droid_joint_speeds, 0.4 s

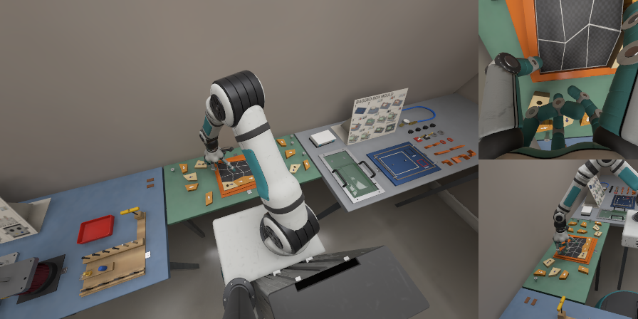R joints -17 40 109 0 32 -103, 530 144 65, -3 -1 -100, -50 87 0, 51, tips 0 -51 147, 111 -36 130, 14 20 147, -14 20 146, 20 7 93. Torso joints 753. Base. Camera 10 166 867, 53 -17 -83, -30 -95 0

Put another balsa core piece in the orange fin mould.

[-0.26, 0.26, -0.49, 0.00, 0.17, -1.17, 0.68, 0.000, 0.000, 0.000, 0.000, 0.000, 0.000, 0.000, 0.000, 0.000, 0.000, 0.000, 0.000, 0.000, 0.000, 0.000, 0.000, 0.000, 0.000, 0.000]
